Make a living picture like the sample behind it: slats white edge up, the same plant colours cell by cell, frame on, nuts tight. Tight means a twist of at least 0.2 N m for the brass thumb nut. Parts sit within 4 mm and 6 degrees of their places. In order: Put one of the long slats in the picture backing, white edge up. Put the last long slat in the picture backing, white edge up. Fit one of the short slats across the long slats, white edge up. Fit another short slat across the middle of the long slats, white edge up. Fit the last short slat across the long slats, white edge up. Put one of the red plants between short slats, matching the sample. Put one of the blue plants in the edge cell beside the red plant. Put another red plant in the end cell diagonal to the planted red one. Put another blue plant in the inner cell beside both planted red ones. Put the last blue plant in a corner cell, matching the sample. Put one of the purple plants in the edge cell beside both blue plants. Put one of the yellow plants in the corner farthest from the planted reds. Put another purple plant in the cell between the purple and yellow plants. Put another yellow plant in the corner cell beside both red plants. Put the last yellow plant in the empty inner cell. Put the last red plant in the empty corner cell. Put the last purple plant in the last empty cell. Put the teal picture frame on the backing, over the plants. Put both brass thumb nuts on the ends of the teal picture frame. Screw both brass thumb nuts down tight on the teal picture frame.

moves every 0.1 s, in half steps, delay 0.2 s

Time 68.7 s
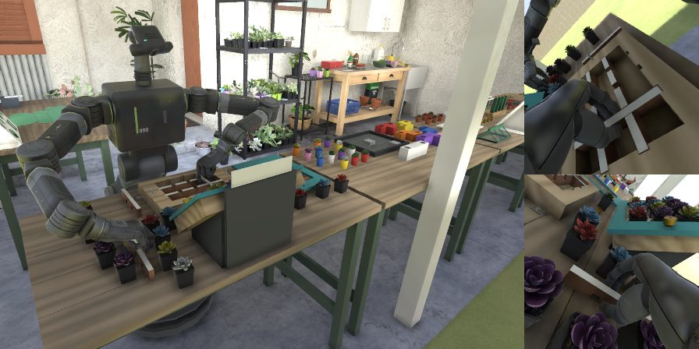C525 R412648443520597514579475556024t515527624i524566625m507567625r490540566l479539559e336594477 L443645553491599493581512557009t515468624i524443625m506444625r490457556l478458551e505589636

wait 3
Rt500503500i500497500m500497500 Lt501485495i498505498m499507497
Rt500505500i500495500m500495500 Lt500495498i499502499m500502499
R500498503500502500500m500495500 Lt500501500i500499500m500499500
Rt500504500i500495500m500494500 L498496501t500501500i501499500m500499500
R498498501t500504500i500495500m500494500 L498480501500498500500t500502500i501498500m500498500
